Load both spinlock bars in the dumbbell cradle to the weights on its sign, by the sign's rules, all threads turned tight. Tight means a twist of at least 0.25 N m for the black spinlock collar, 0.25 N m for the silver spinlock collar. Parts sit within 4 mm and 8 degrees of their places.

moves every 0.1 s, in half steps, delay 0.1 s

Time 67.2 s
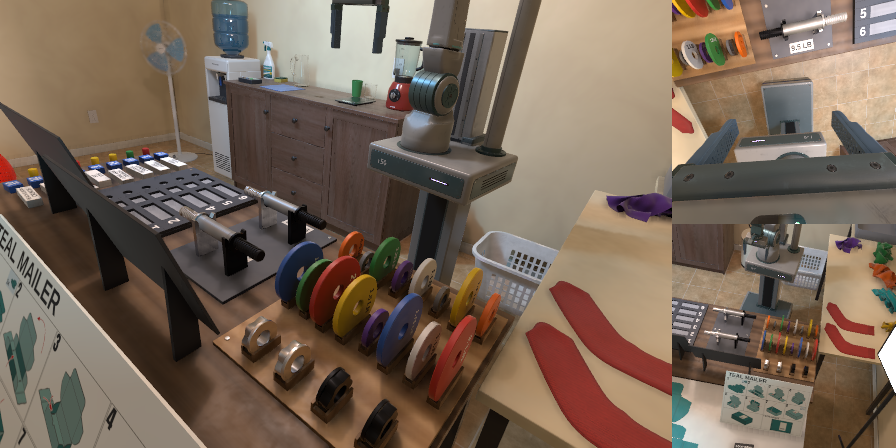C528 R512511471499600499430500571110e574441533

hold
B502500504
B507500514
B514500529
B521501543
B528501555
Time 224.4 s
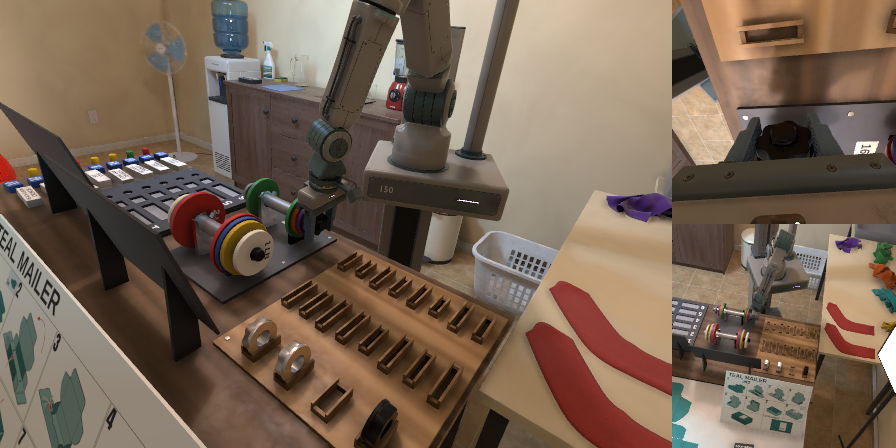C528 R498606440494599515436507423054e531466437

R485510487495498505500
hold
R487510489
R494510493
R499510496495498503514
R502510498497498503500
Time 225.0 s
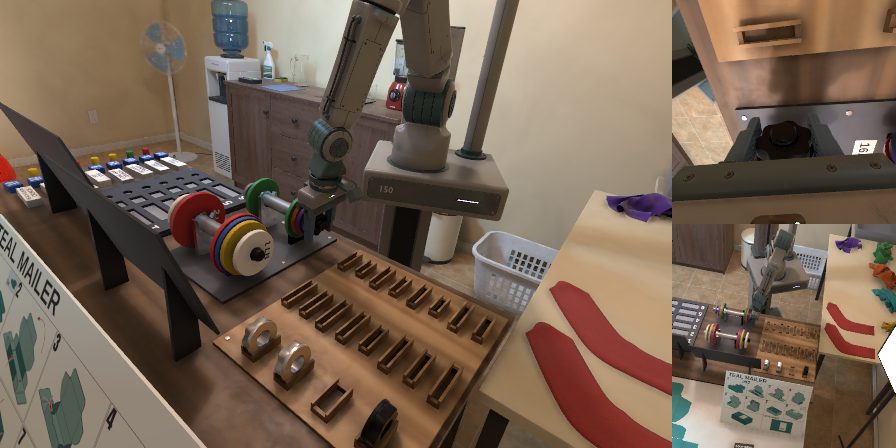C528 R497606440493599514436507423054e531466438

hold
R502500500
hold
hold
R503474495
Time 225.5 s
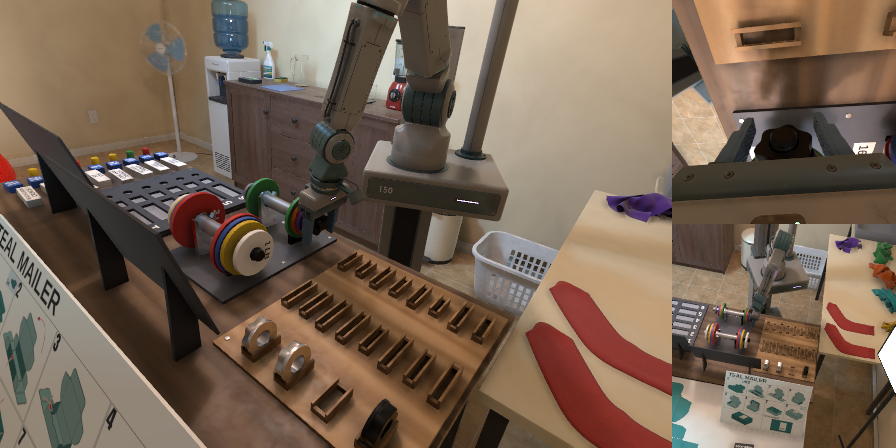C528 R498608440492599512437504423068e530466438

R506448492e552468519
R510434490
R511436483500500500504
R511448460
R516464435502500502500
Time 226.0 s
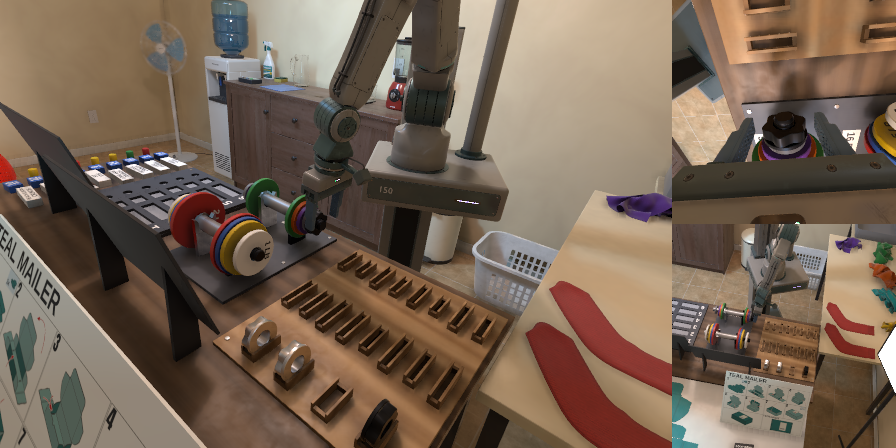C528 R499597438491599512437504423070e541458444

R521478411
R522490401500500502500
R520498399500500502500
R520502399500500502500e534532453
R521504397500500502500
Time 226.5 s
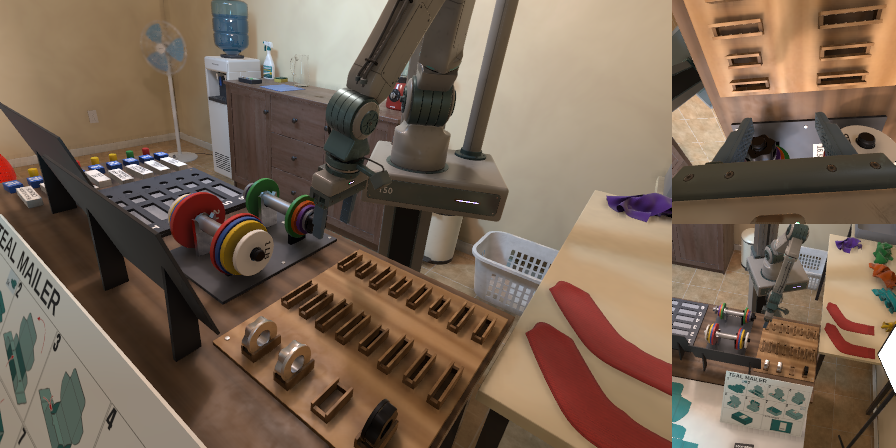C528 R505589414490599513437504423072e552460438

R521506397500500502500
R520508397498500502500
R520508397498500502500
R520508399
R520508399500500502500
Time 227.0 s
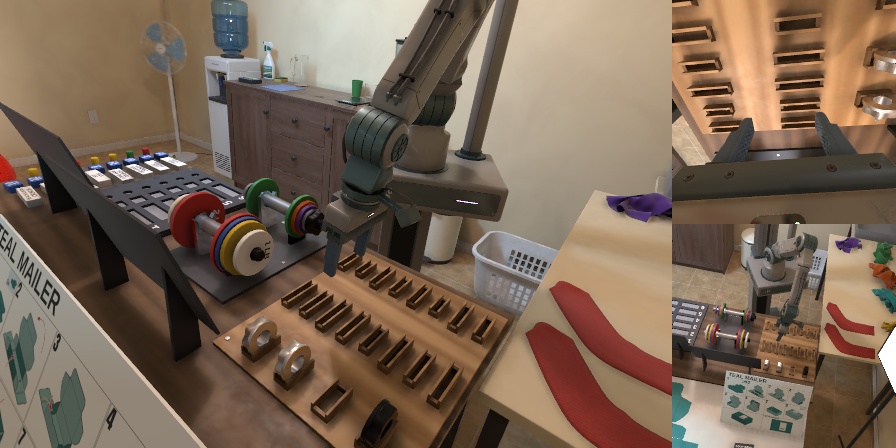C528 R511591386488598513436503423072e559471425

R520506397e518554455
R521506397498500502500
R520508397
R520510399498498502500
R518512399500498502500
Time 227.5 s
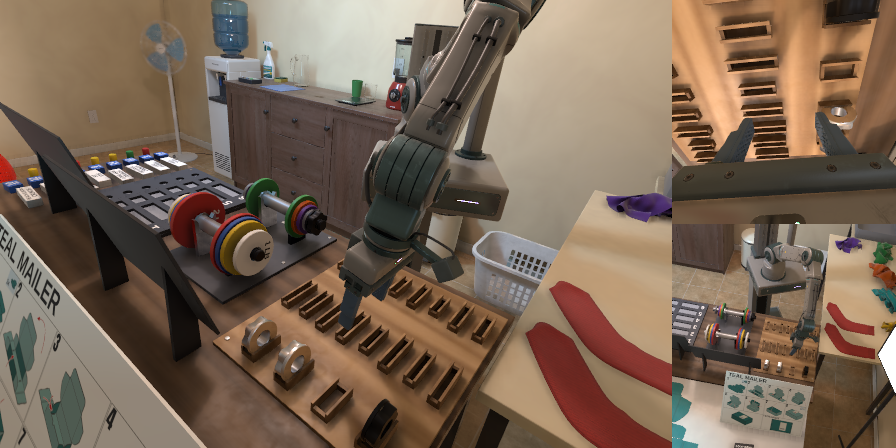C528 R517593358486598514436502423072e563486413

R520514399500500502500
R516520400498500502500
R516526408498500502500
R510534438498500502500
R507536466
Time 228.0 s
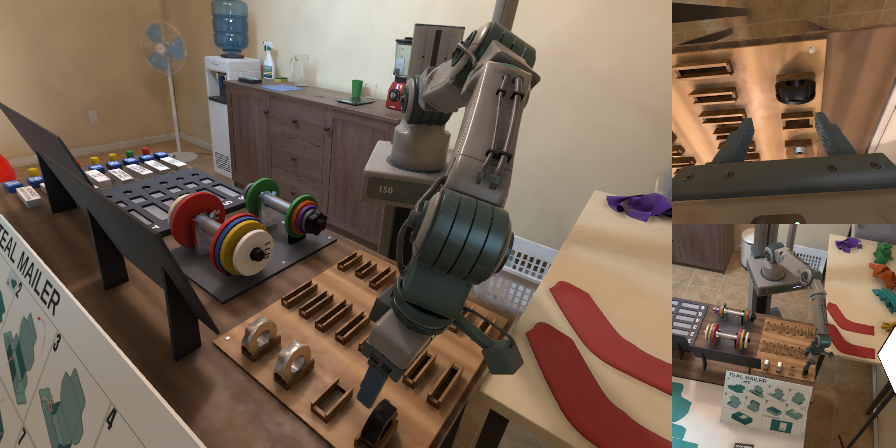C528 R523597331484598514436501423072e558512402

R501520485
hold
hold
hold
R495530503
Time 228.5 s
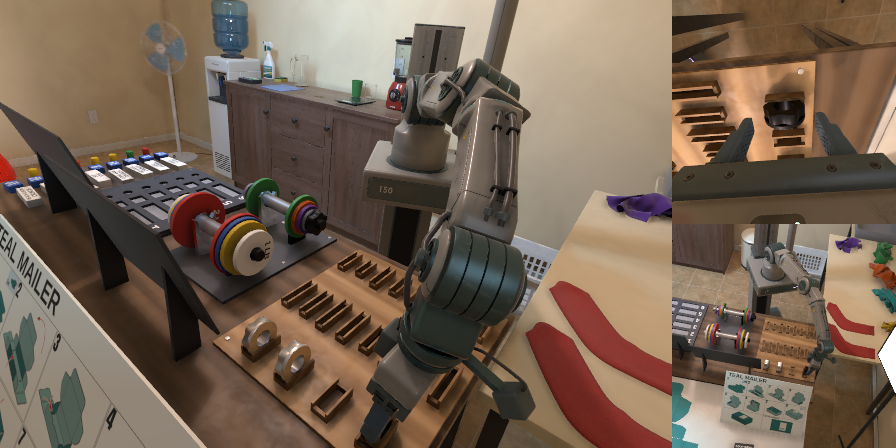C528 R524602326484598514437500423072e556521400

R491556506
R491554506
R495534503
R497516503
hold
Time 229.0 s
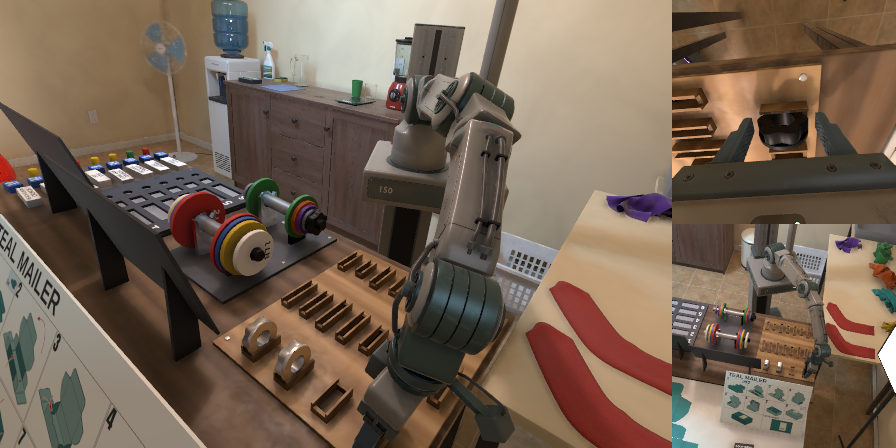C528 R523612327484598513437500423072e555526399

hold
R500498502500500500460
R500498500500500500460
R500500500500500500460
R500500500500500500490
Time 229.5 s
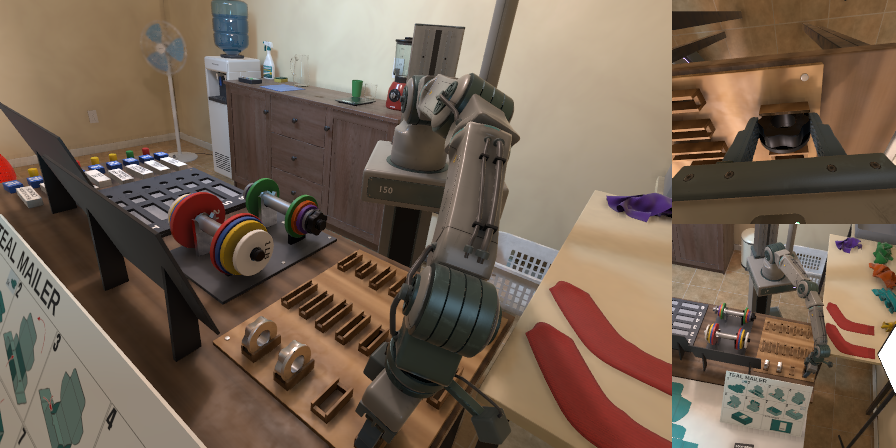C528 R522613328484598514437500423057e555526399

R500496500500500500490
R502478500500500500490
R500458502
R488450521502500498500e512448509
R473452545
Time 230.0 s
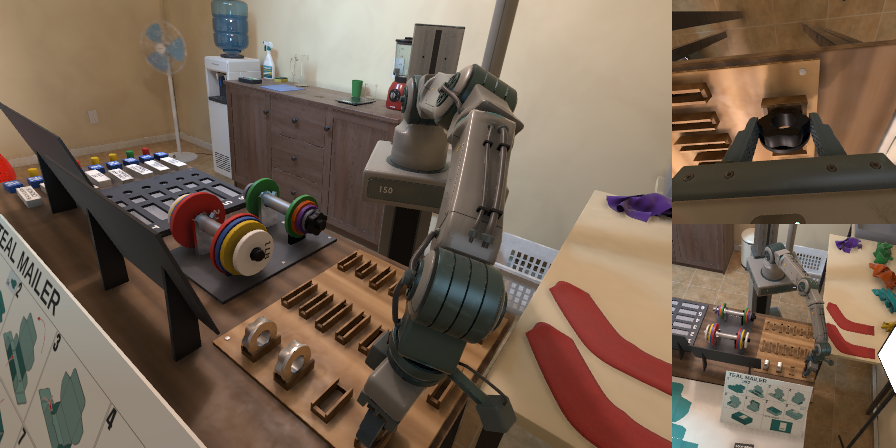C528 R522608328484598514437500423057e555523400

R460458567503500495500
R451468581503500495500
R446478586503500495500
R446482588505500493500
R446484588505500493500
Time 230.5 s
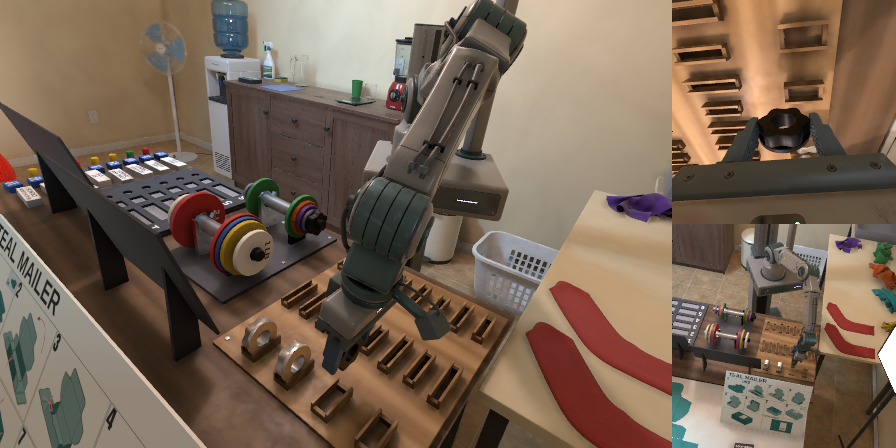C528 R510599348488598516437505423057e555501405

R444488589503500495500
R446488588503500495500
R446488588503500495500e471464525
R444488589503502495500
R444490589505502495500
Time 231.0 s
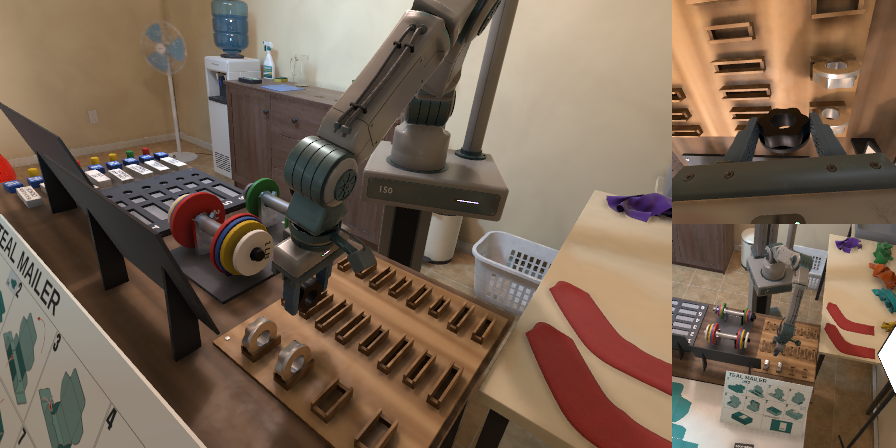C528 R494596372493598519437511423057e547488413

R444494587505500495500
R446500586503500493500
R449508581503500493500
R455514572
R471526546502500498500
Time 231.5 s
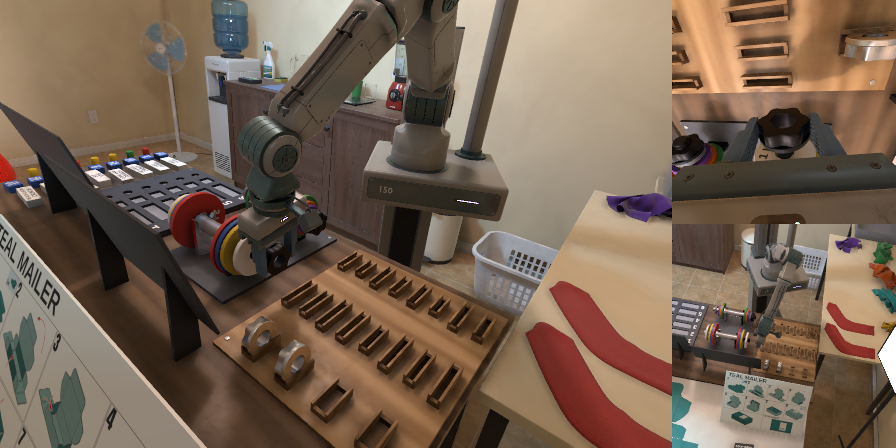C528 R479596395499598522437516424057e535482421

R488530519
R497520505502500500500
hold
hold
R493500506e502502498
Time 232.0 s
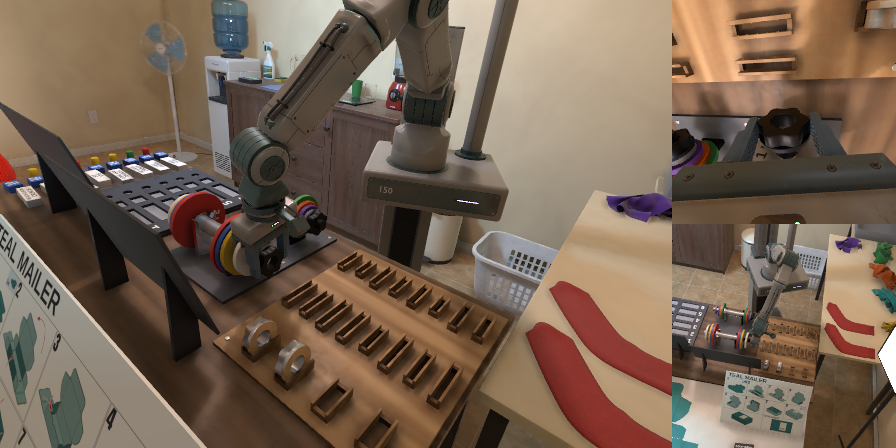C528 R476601400500597523438518424057e530484421

R486500511
R487500513
R490498509
R493498506498500500500
R495498503497500503500
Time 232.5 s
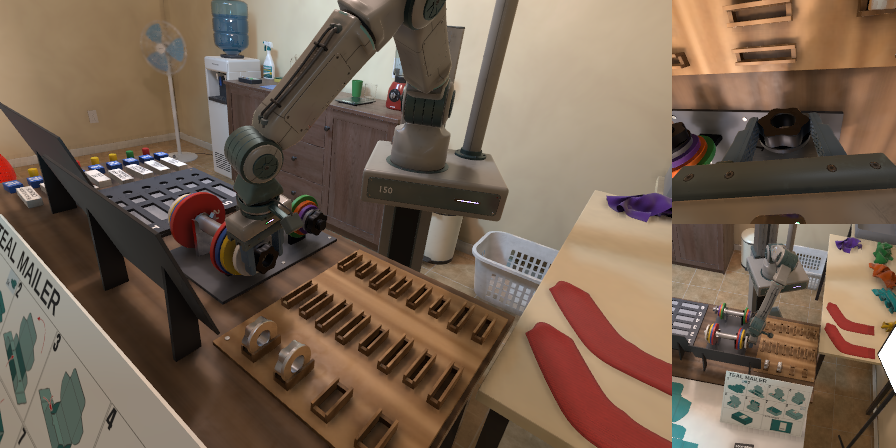C528 R473602402500597522438517424057e529484421

R495500503492500508500
R497500503488500511500
R495500503483500516500
R494500501478500519500
R494502501476500520500
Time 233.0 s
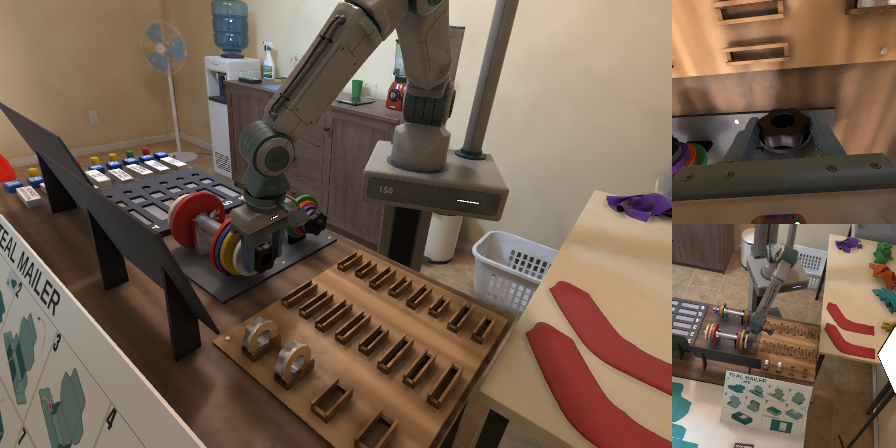C528 R473602402490599510437502423057e530479424

R496502501478500519500
R502500498487500513500
R507500494495500507500
R507502494498500502500
hold
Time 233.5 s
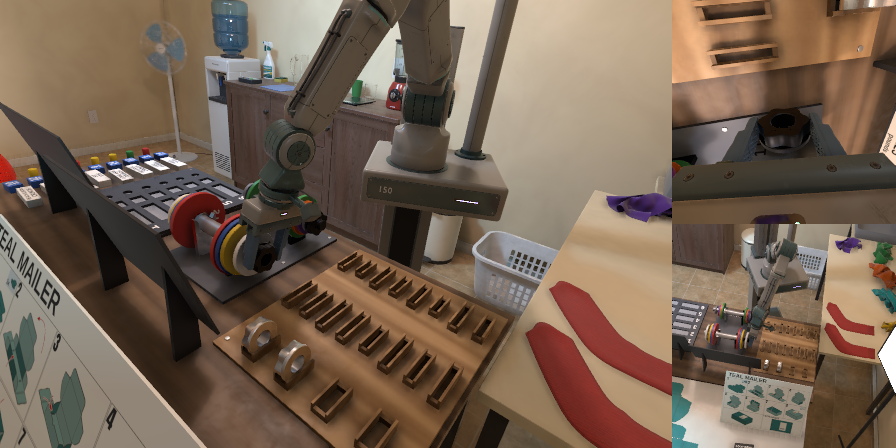C528 R472601402478597497437483424057e531473429

hold
R509502494500500498510
R510500491
R504498491502500500490
R494504491502500498500
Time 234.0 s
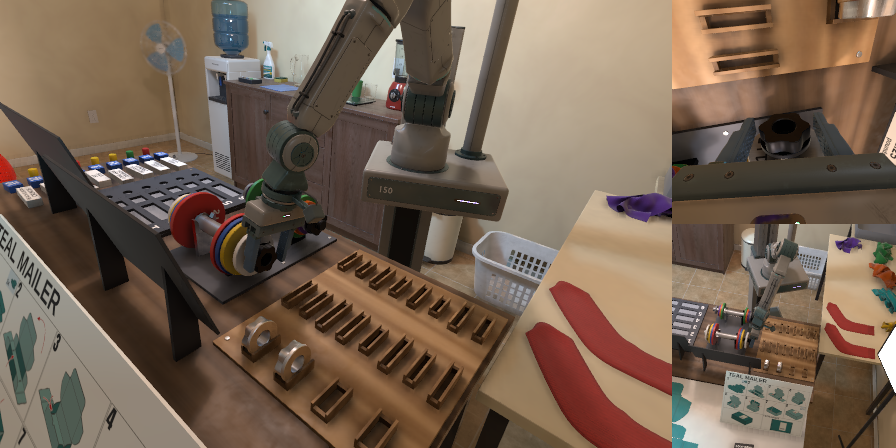C528 R474601400478598496438483424065e532473429

R487542489502500498500
R485574487502500498500
R493560495502500500500
R507516511502500500500
R515450519502500498500e527464518
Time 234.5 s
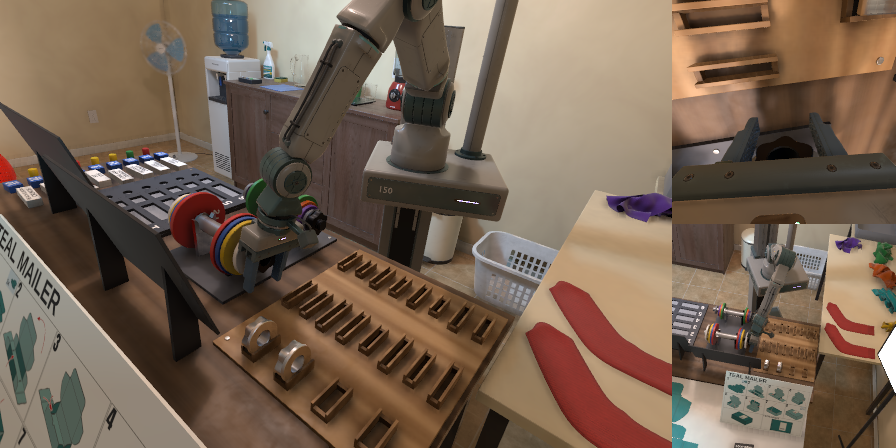C528 R473612399480598499437486423058e527481424

R513408520503500497500
R502426508503500497500
R492480492
R481550482503500497500
R484594485
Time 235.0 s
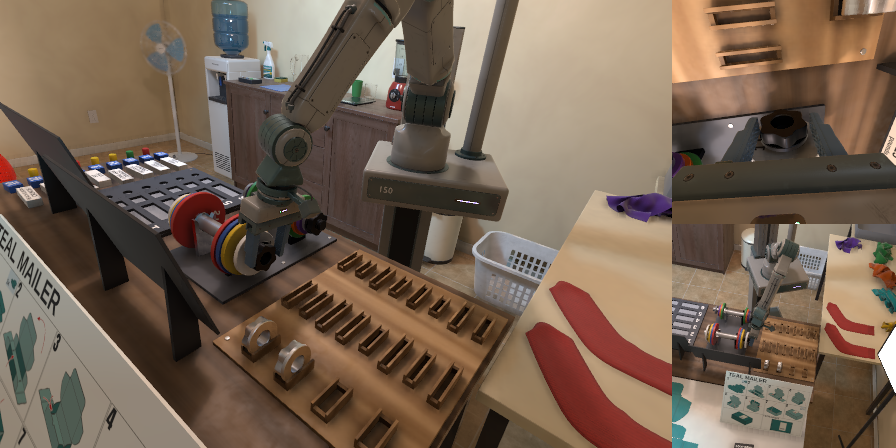C528 R473601401483598502437490423059e533474428

R496574499502500498500
R507520511
R512450518502500500500
R509406514503500497500e542442529
R500426502503500497500
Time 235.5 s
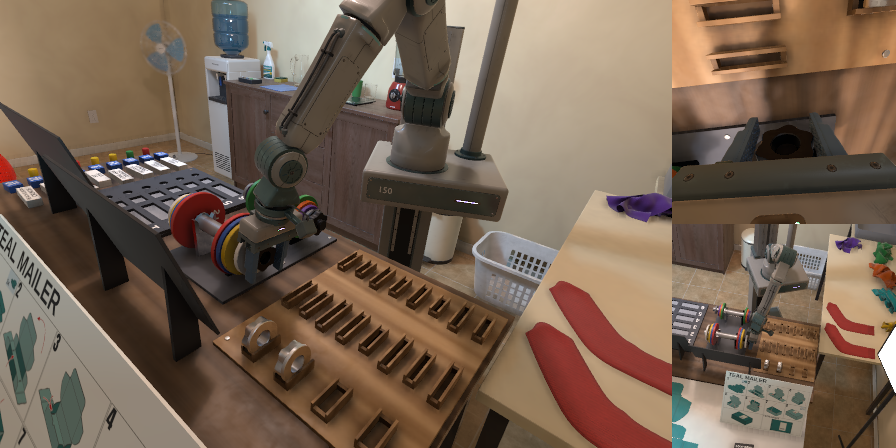C528 R473605402484599504437493423059e529479425

R491480490503500497500
R484550483
R486594491502500498500
R497574503502500500500
R507520513502500500500
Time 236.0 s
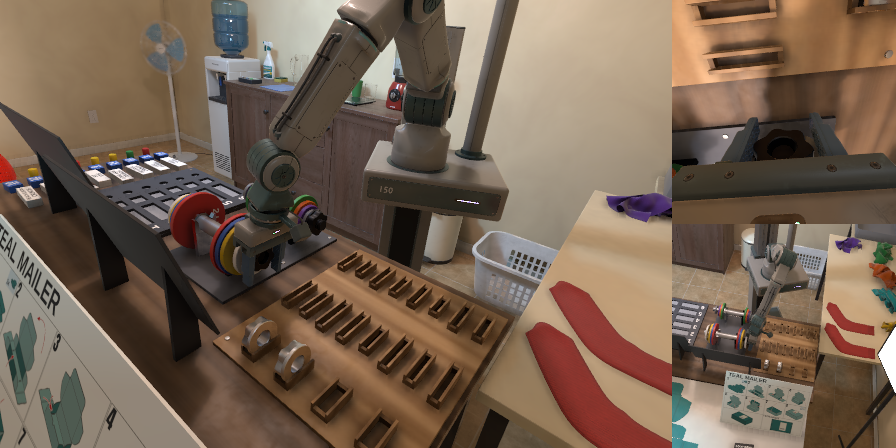C528 R472611401488599507436498423059e528482423

R510450516
R507406511503500497500
R498426500503500497500e526466517
R489480488503500497500
R487552487503500497500
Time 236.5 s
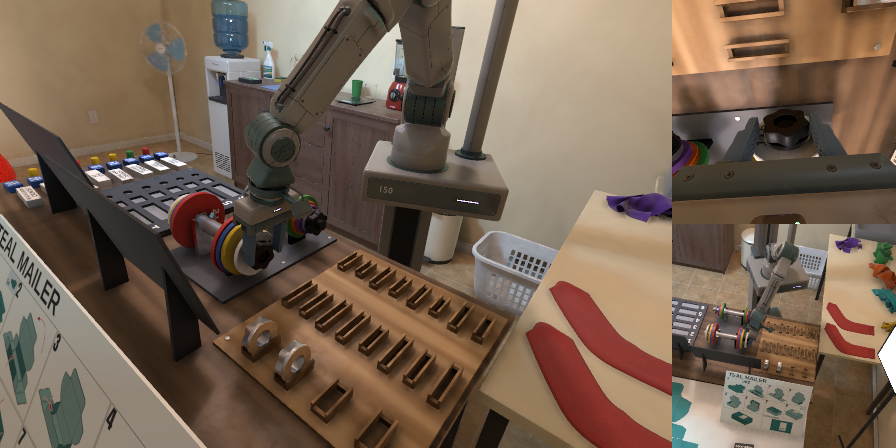C528 R472599403489599509437500423058e532476426

R490594494502500498500
R498574502500500500500
R507518513502500500500
R509448512
R503406505502500498500e531444528
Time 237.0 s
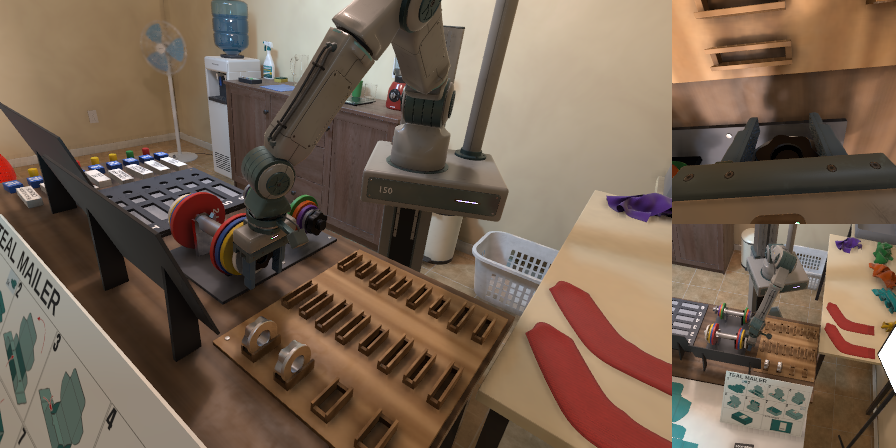C528 R472611404491599513437504423059e527485421

R495426497502500498500
R487482489503500497500
R487552489503500497500
R493596497503500497500
R501574506
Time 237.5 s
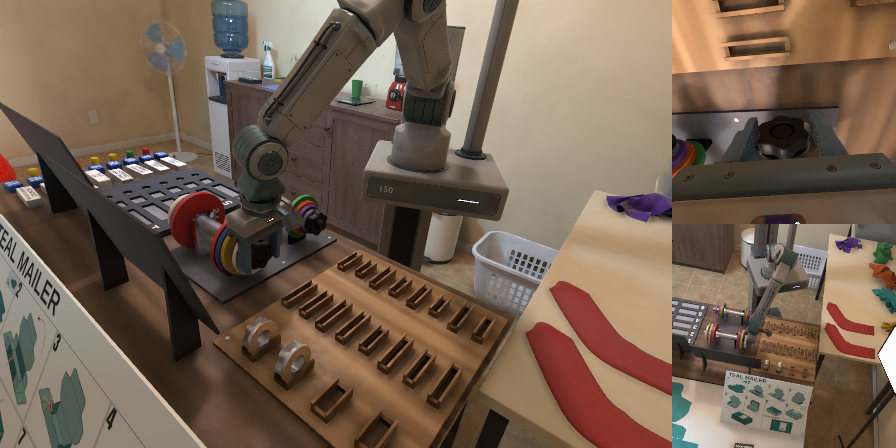C528 R471606403494599516437509423059e528482423

R509518512500500500500
R507446511502500500500
R501406506e531448526
R499426504502500500500e525462519
R503472505
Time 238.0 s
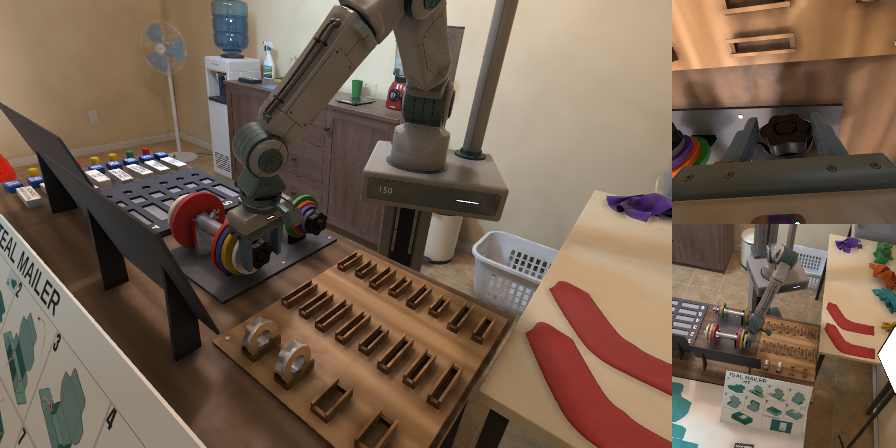C528 R472600404495598517437510423059e529481423

R505498505502500498500
hold
hold
R495502497503500497500
R488512491505500497500
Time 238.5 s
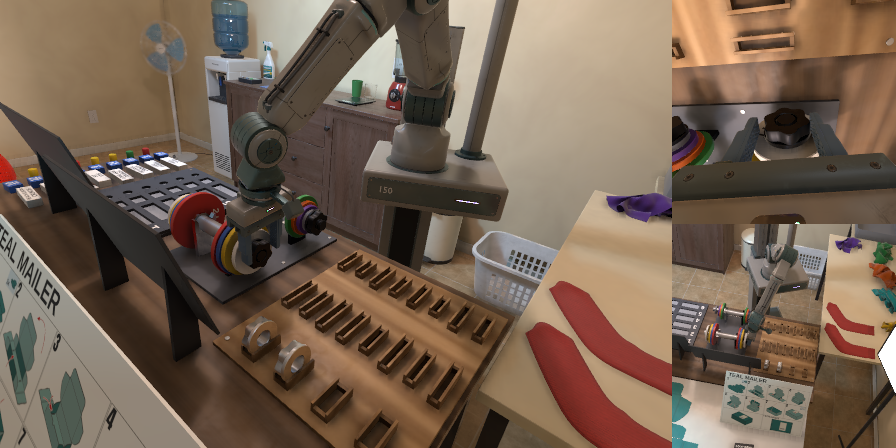C528 R471598404495598517437510423058e530479424

R490558492503500497500
R496596501502500498500
R504574507502500498500
R509518512
R504448509502500500500e521468512
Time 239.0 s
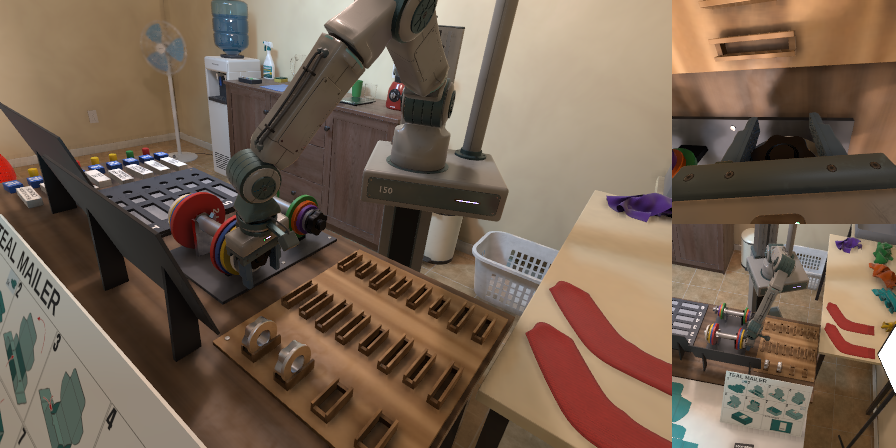C528 R471612405498598521437515424058e525489420

R496406501
R490428490503500497500
R487482487
R490554494503500497500
R501596506
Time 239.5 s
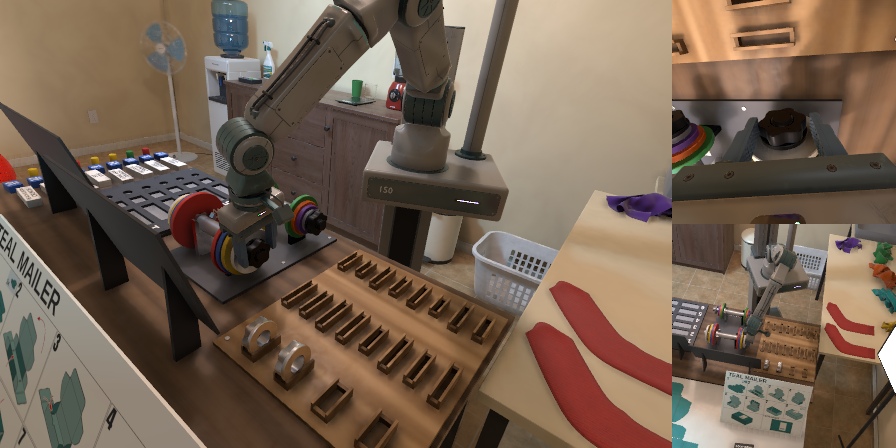C528 R470600404500597523438519424060e527483422

R507574513502500500500
R509516514502500500500
R504454507502500498500e517472511
R495420497502500498500
R489440488503500497500
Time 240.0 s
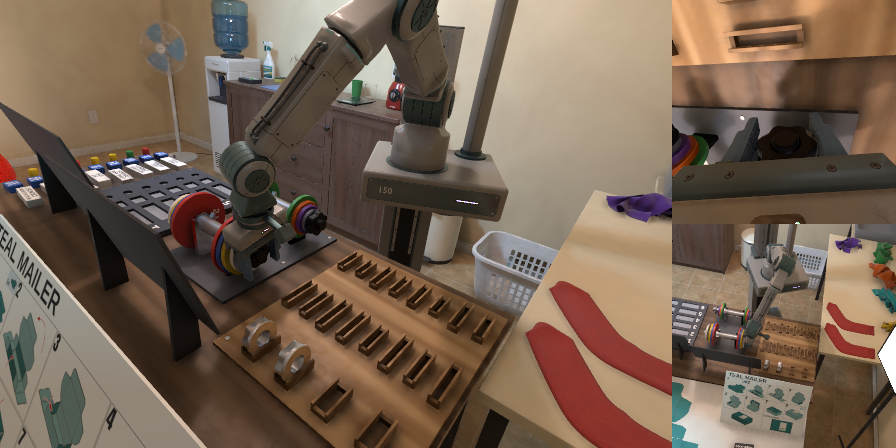C528 R471606406502597526438521424059e525488420

R488486484
R495546495503500497500
R504582507
R507562513500500500500
R509512512500500500500
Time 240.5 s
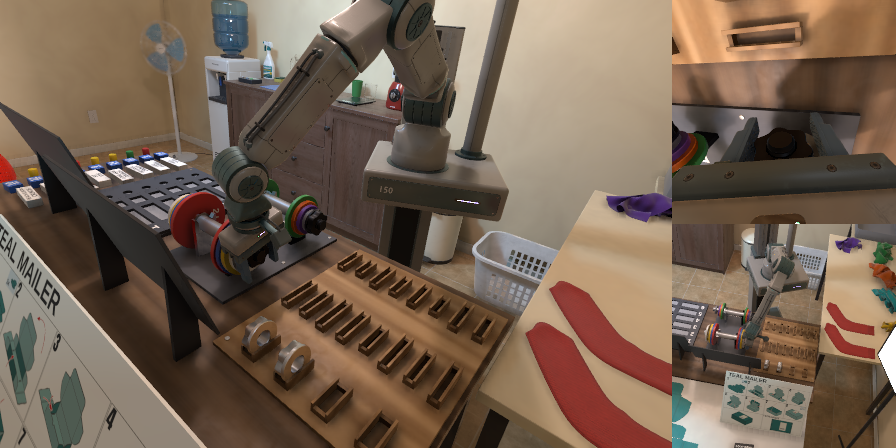C528 R471611407505596529438525426059e523492419

R503454505502498500500
R492420494e520462514
R486440485
R486486485
R492528492
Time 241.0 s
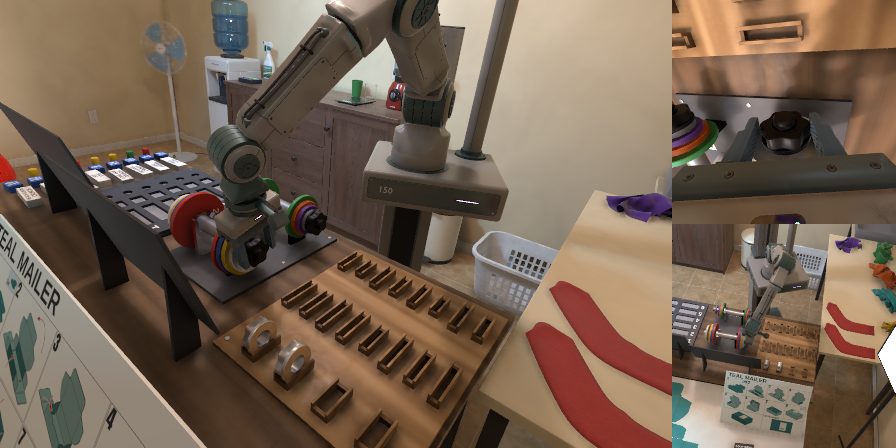C528 R469601405504595529439526425058e525487421

R498550498500500500460
R497542497498500500460
R493526489497500503460
R494524491497500503490
R491524490495500503490
R487524489488500509490
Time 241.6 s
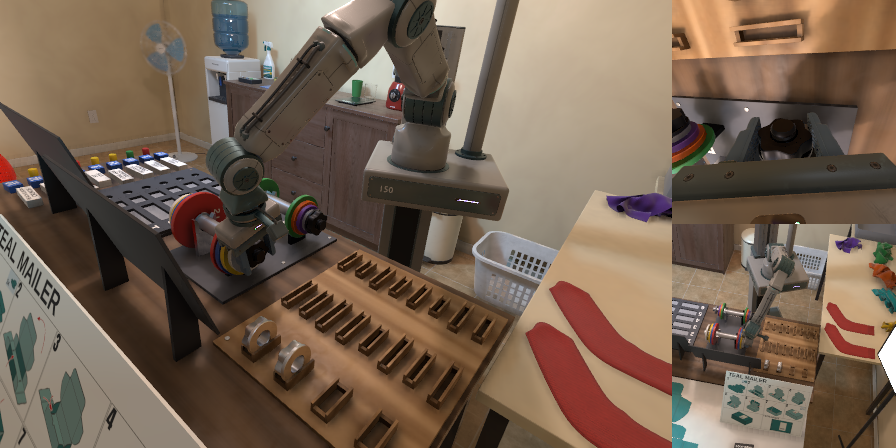C528 R470605407506595531439528426054e523491419

R483524488477500517500
R480522484468500524500
R479518480465498528500
R477514479466498530500
R479508480467498528500
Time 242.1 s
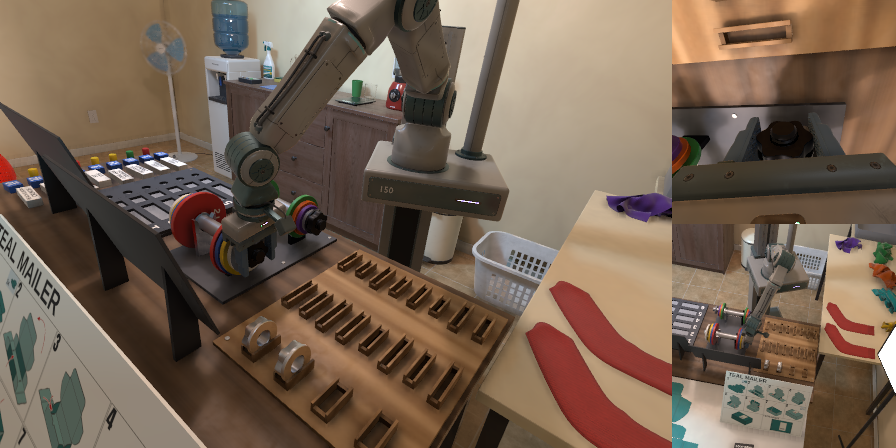C528 R469606405493599515436507423056e525484423

R482504484477498517500
R485500487
hold
hold
R484500485487498513500
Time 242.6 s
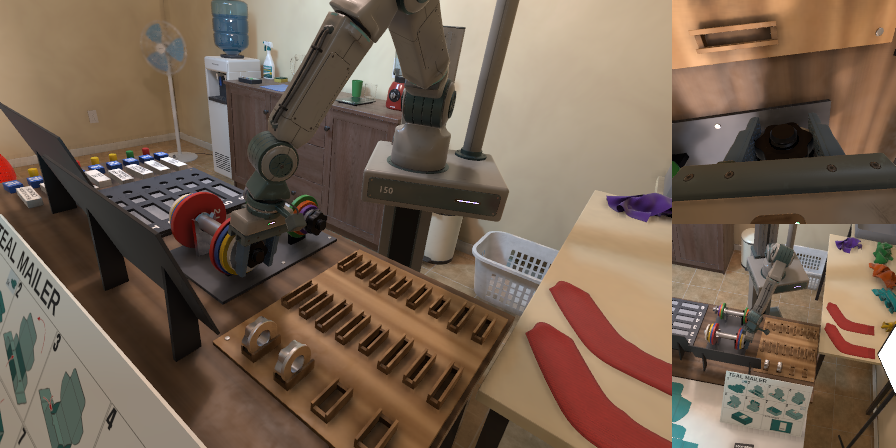C528 R468607404482598501436489424055e525479427

R481498482476498520500
R482496484481498517500
hold
hold
R484496485488498511500
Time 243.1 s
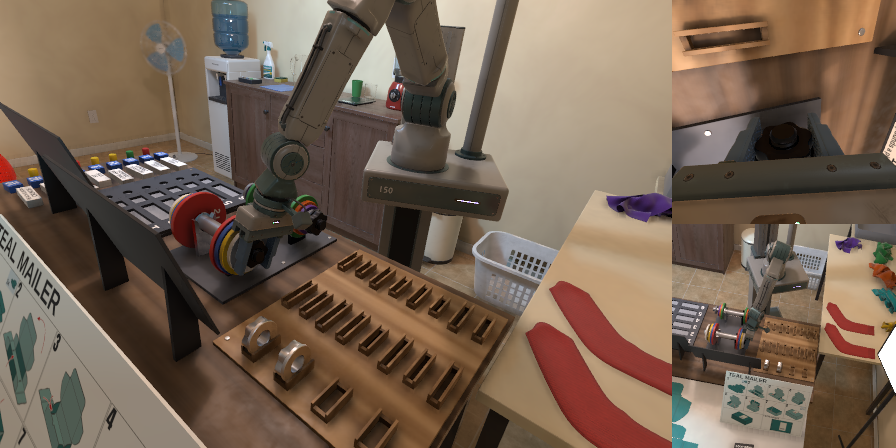C528 R467607404473596491438475426054e523476431

R482494484479498517500
R484494483481498517500
hold
hold
hold
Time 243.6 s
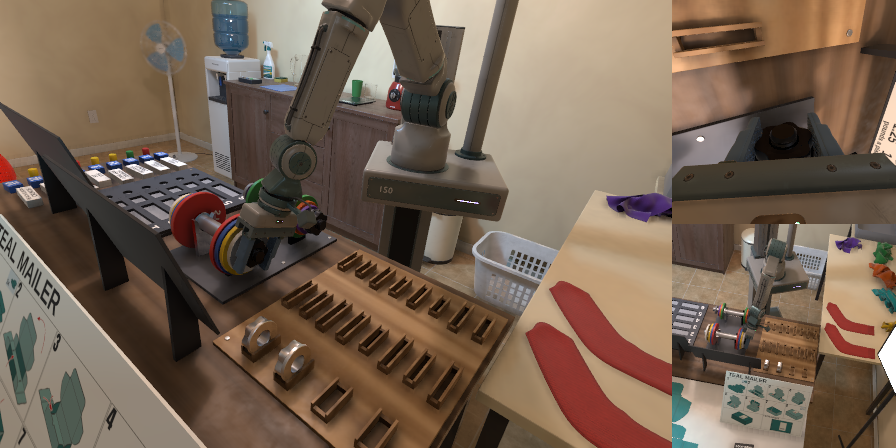C528 R466607403467593483440465428054e520474435

R494500491
R499502494495500503514
R501502496497500503500
hold
hold
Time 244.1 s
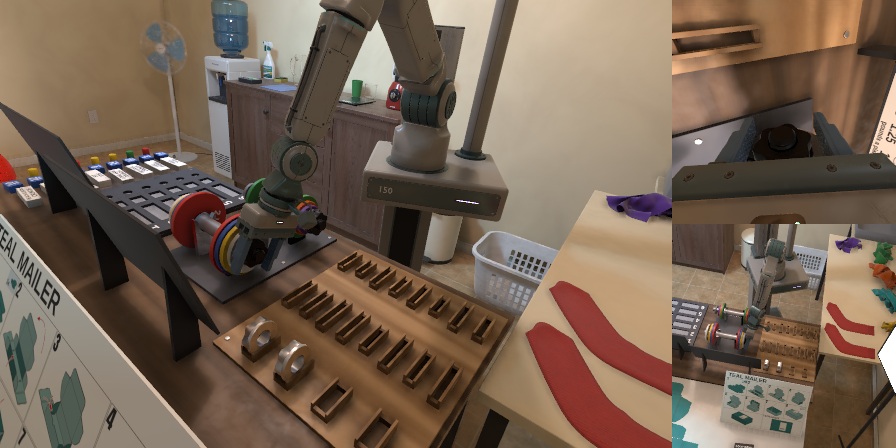C528 R466607402466592482441464428068e519474435

hold
hold
hold
R511476504
R520452508
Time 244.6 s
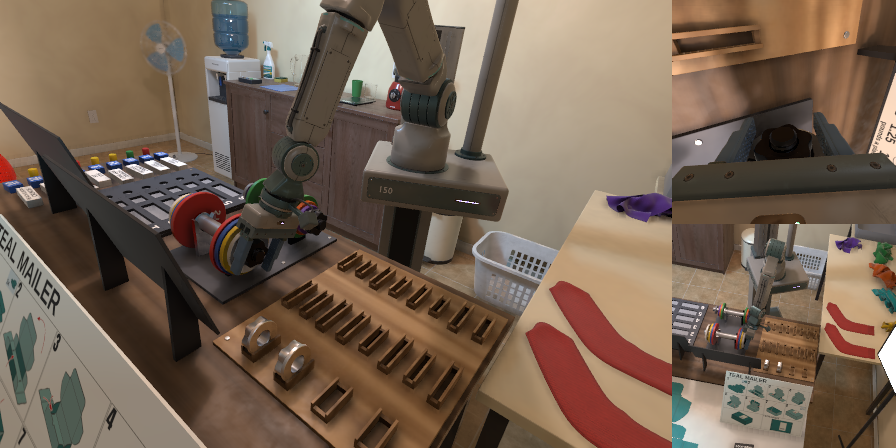C528 R467607402465592481441463428068e519474436

R525438511
R525442511500508498504
R518460500499530494500
R511478487496552491500e584512446
R507490476496562491500
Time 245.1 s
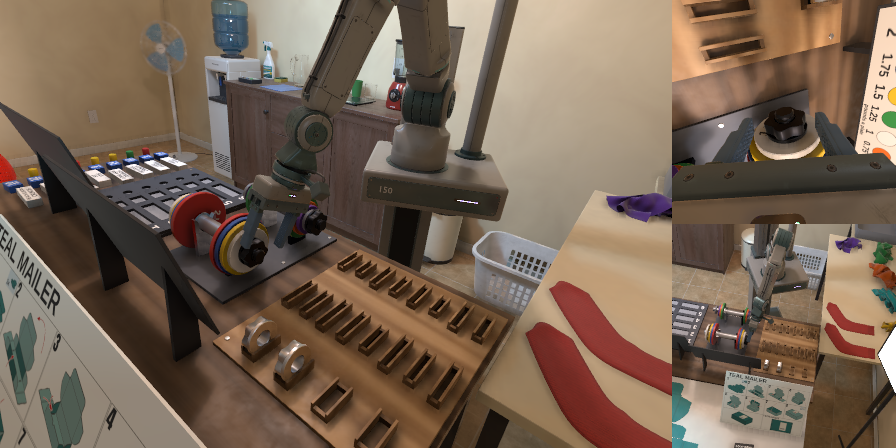C528 R472593405466592483433464435072e533465438

R504494470496564491500
R502498471495564489500
R502502471493562489500
R500502471494564491500
R502502473496564491500e529556454
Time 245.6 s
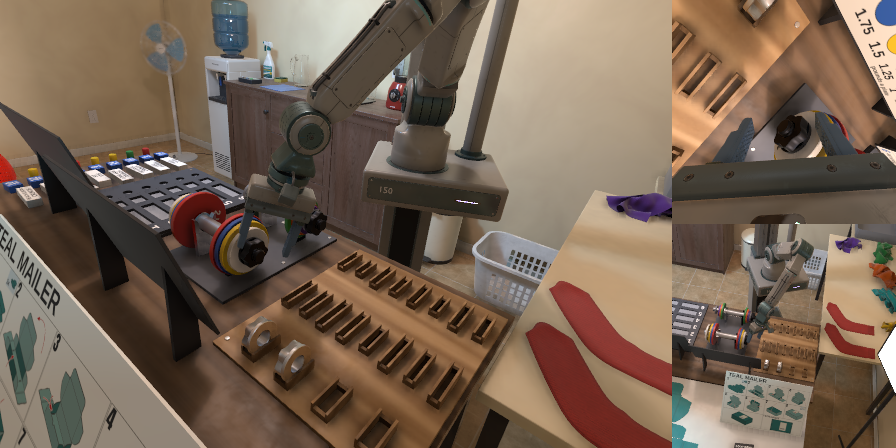C528 R473592397470595498406470486072e551476421

R504502470495564489500e517554459
R502502471493564489500e507550466
R502504471493564489500
R504504470493564489500
R501504469493564489500
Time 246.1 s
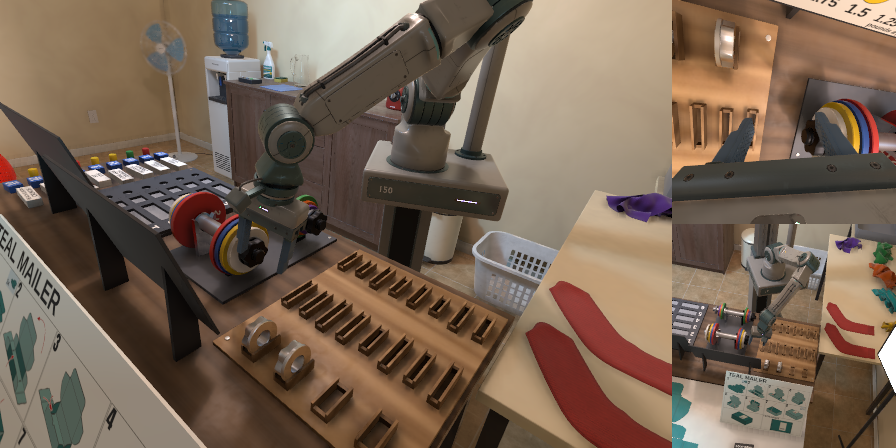C528 R474592389482598508413480545072e556490411

R501504469495562489500
R503504469495562489500e480536486
R503504469493564489500e481534488
R503506467493564489500
R501506467493564489500
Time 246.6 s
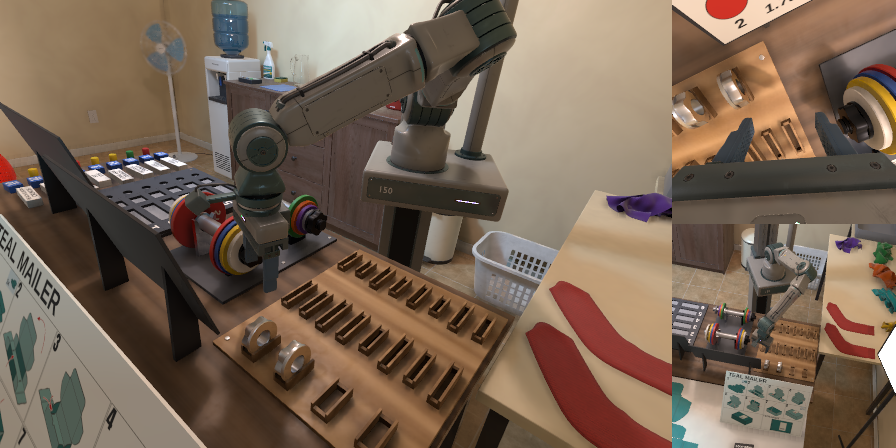C528 R475594380497600508453491588072e551500407

R503508467493564489500
R503508467493564489500
R502510465493564489500e481522496
R502512465493564489500e485522495
R503516469493562489500e485516497
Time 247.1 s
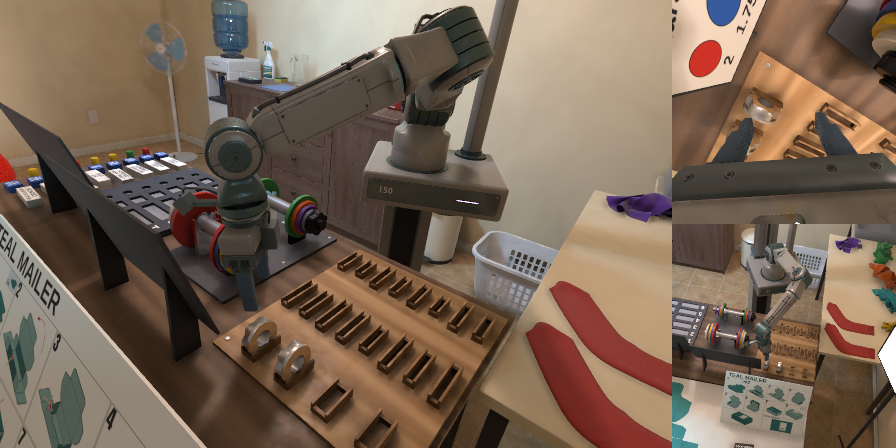C528 R476596371510599500511499599072e544506405

R502518471493562489500e489514498
R499524480496556491500
R499526488496544493500
R501516494497524497500
R500506500498508498500
